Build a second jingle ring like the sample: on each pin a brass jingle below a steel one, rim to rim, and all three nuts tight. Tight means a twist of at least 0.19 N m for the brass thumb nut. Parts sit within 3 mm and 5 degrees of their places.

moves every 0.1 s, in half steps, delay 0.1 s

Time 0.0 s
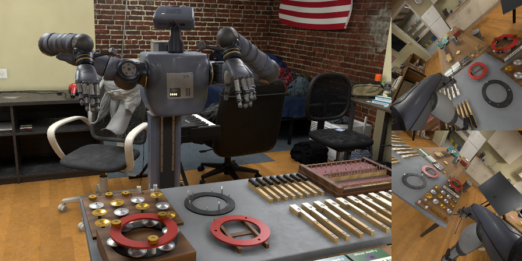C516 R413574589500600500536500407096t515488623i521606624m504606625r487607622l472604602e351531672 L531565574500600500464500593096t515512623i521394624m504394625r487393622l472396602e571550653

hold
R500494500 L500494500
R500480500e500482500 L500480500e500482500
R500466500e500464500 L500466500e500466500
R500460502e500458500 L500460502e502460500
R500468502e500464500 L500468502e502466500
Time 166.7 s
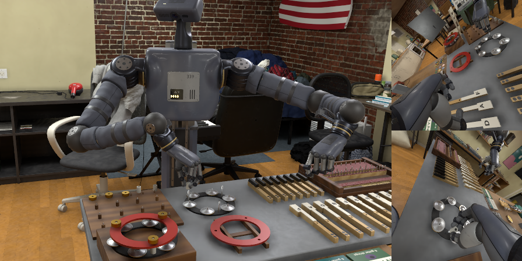C516 R496629553501600500599499486007t515535624i523558625m506557625r490542560l479540555e402604584 L594613534500600500582500557031t516485607i516421608m506456574r491460566l479461559e618574623

R501504502499500498500
R501506502
R501508502497500499500
R500510500
R500508500
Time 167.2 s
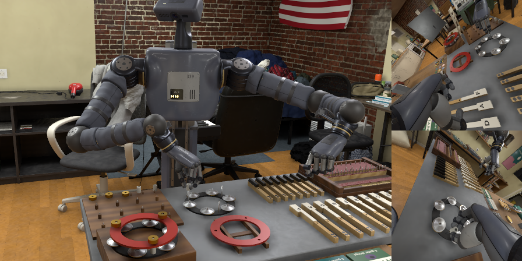C516 R496631553502600499599498486007t515535624i524557624m506557625r490542560l479540555e401605585 L594613534500600500582500557031t516485607i516421608m506456574r491460566l479461559e618574623

R500506500
R500504500
hold
hold
R500504500
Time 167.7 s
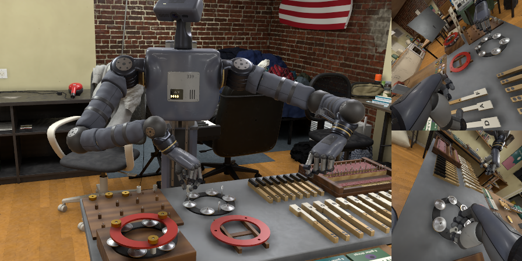C516 R496632553502600499599498486007t515535624i524557624m506557625r490542560l479540555e401605586 L594613534500600500582500557031t516485607i516421608m506456574r491460566l479461559e618574623

R500510500
R500518500
R499524503
R499526503
R500524500
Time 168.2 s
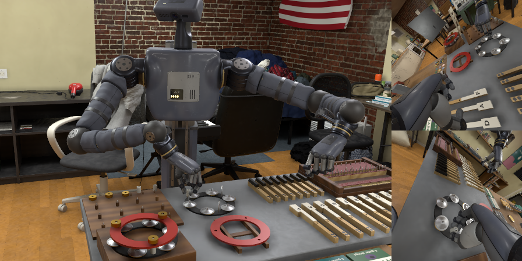C516 R496636553502600499599498486007t515535624i524557624m506557625r490542560l479540555e401607587 L594613534500600500582500557031t516485607i516421608m506456574r491460566l479461559e618574623

R500518500
R500512500
hold
hold
hold
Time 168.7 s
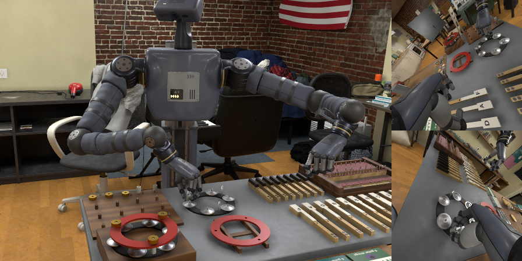C516 R496640553502600499599498486007t515535624i524557624m506557625r490542560l479540555e401608588 L594613534500600500582500557031t516485607i516421608m506456574r491460566l479461559e618574623

Rt500502500i500499500m500499500
Rt500501500i500499500m500499500
Rt500498500i500502500m500502500
Rt500497500i500503500m500503500
Rt500496500i500505500m500504500
Rt500495500i500505500m500506500r500500501l500500501
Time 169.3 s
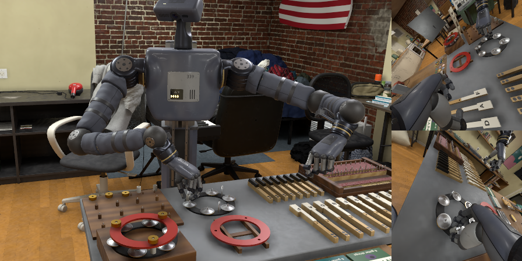C516 R496640553502600499599498486011t515533624i524560625m506559625r490542560l479540555e401608588 L594613534500600500582500557031t516485607i516421608m506456574r491460566l479461559e618574623

Rm500505500r500499503l500500502
Ri500502501m500504500r500498503
Ri500502501r500499503l500500502
hold
R500494500r500500502l500500501
R500480500
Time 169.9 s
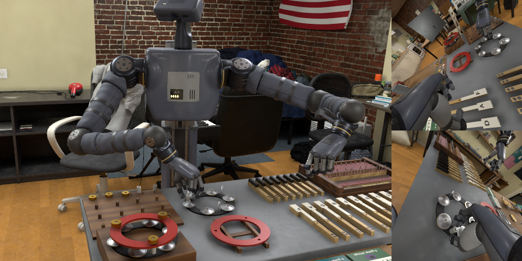C516 R496640553502600499599498486021t515529624i524565626m506565625r490540564l478540558e401608588 L594613534500600500582500557031t516485607i516421608m506456574r491460566l479461559e618574623

R496462502l501499501
R490446506500498500500r500500501
R472444516501490502500
R451456527501482502500l500500501
R429476538501476502500
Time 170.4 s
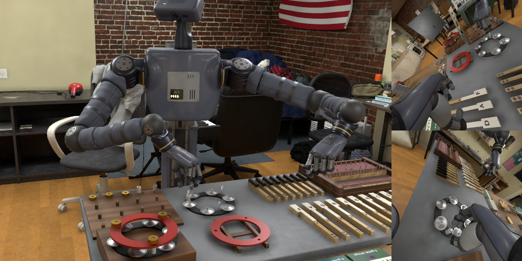C516 R492628556501600499600499491022t515529624i524565626m506565625r490540566l479539559e396603586 L594613534500600500582500557031t516485607i516421608m506456574r491460566l479461559e618574623

R415494546503472503500
R414508547503472501500
R423520543503474501500
R442522533501480502500
R467520518501488502500
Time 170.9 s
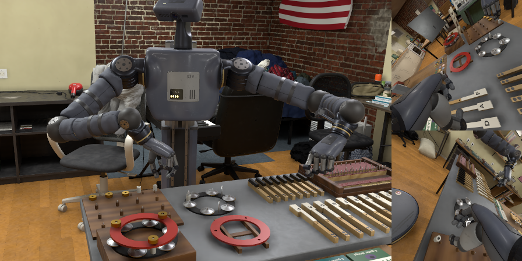C516 R470629567500600500599500515022t515529624i524565626m506565625r490540566l478540560e378598597 L594613534500600500582500557031t516485607i516421608m506456574r491460566l479461559e618574623

R484514509
R494506502502498499500
hold
R500500500500500500500
hold
